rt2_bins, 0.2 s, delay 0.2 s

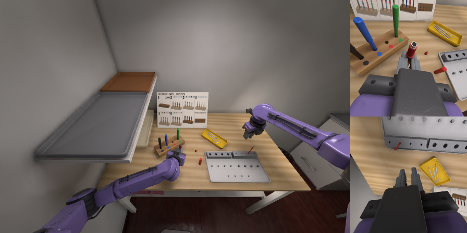R 621 -399 943, 12 -8 -99, -29 95 -12, 16. L 545 2 872, 84 -22 -50, -25 -97 0, 11. Base. Camera 135 5 1492, 76 5 -65, 7 -100 0

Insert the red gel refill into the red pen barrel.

0 126 124 118 130 130 126 212 128 128 128 128 128 128 255 128 128 128
